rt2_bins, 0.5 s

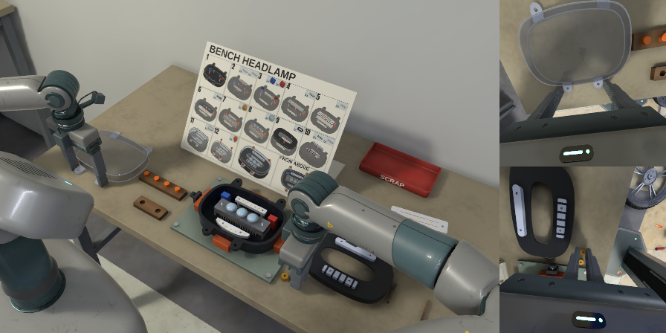R 446 -177 28, 0 0 -100, -99 -10 0, 14. L 366 430 14, 0 -1 -100, 10 -99 1, 98. Camera -15 -396 840, 57 44 -70, 62 -78 2

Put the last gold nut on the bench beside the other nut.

0 128 128 123 128 128 128 255 128 128 128 128 128 128 81
